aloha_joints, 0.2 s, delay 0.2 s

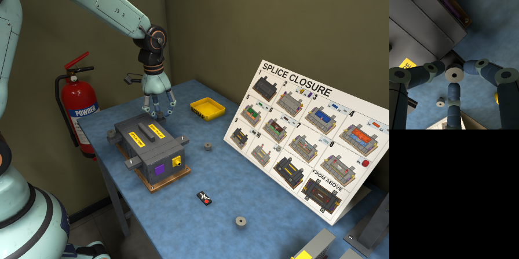R joints -8 16 107 -2 48 -6, 439 65 113, 0 0 -100, 97 26 0, 30, tips 0 -23 146, 20 12 147, -20 12 146. Torso joints 259. Base. Camera 121 -600 581, 46 66 -60, 81 -59 -2
[-0.143, 0.280, 1.873, -0.026, 0.838, -0.106, 0.21, 0.000, -0.023, 0.146, 0.020, 0.012, 0.147, -0.020, 0.012, 0.146, 0.259, 0.000, 0.000, 0.000]

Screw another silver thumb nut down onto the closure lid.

[-0.143, 0.280, 1.872, -0.025, 0.840, -1.026, 0.21, 0.000, -0.023, 0.146, 0.020, 0.012, 0.147, -0.019, 0.011, 0.147, 0.259, 0.000, 0.000, 0.000]
